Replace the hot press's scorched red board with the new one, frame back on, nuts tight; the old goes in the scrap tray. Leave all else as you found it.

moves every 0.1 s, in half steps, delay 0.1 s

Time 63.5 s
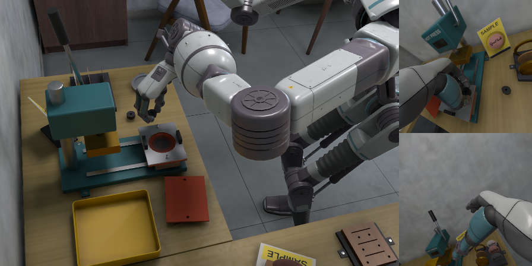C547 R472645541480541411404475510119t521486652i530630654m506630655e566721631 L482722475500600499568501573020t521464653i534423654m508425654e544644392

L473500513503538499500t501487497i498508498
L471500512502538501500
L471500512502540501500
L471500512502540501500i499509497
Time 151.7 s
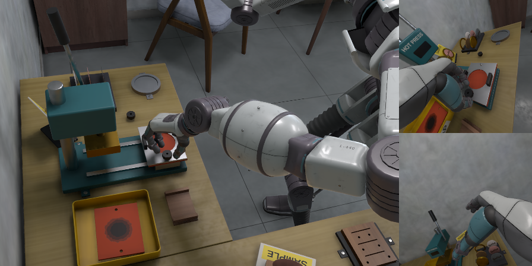C547 R472645541480541411404475510119t521486652i530630654m506630655e566721631 L497725443500600500588500453037t522471653i533413654m509414654e599634355

hold
hold
L500516500500484500500
L500528500500468500500
L500532500500460500500
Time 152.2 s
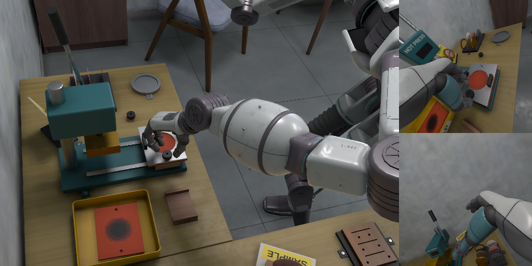C547 R472645541480541411404475510119t521486652i530630654m506630655e566721631 L497727442500600500591500459037t522471653i533414654m509414654e598635356

L499524502500458500500
L499514502500444500500
L501504503497426501500
L501498503497412501500e433506526
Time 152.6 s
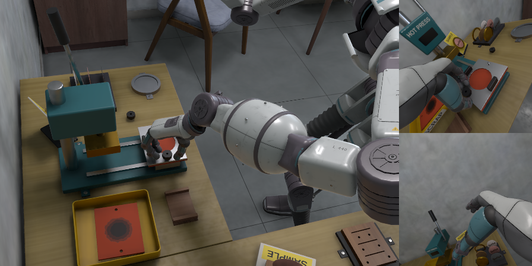C547 R472645541480541411404475510119t521486652i530630654m506630655e566721631 L497731442501600501600499493037t522471653i533414654m509414654e593638357

L499498502497406501500
L499500502497402501500e402502546
L499502502497402501500
L499500502497402498500
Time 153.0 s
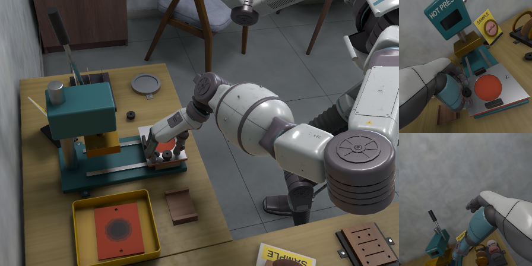C547 R472645541480541411404475510119t521486652i530630654m506630655e566721631 L497731443500600502583499556037t522471653i533414654m509414654e576639365

L499500502497400498500e403514564
L501500503495400497500
L499500502495402497500e421512561
L501500503498430496500e445502545
